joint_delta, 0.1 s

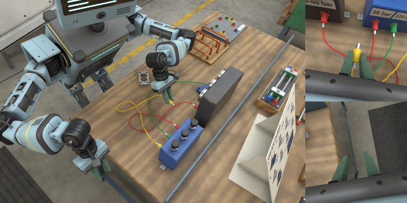R joints 115 59 -64 96 76 -89 29, 608 -375 124, 42 3 -91, 7 -100 0, 34. L joints 119 25 -75 110 62 -98 76, 550 66 107, 51 -2 -86, -5 -100 -1, 16. Torso joints 338. Base. Camera 899 -490 928, -38 48 -79, 72 69 6

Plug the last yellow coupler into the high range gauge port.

R503500501500501497500500 L491585515533510508469484 T498 B500500500
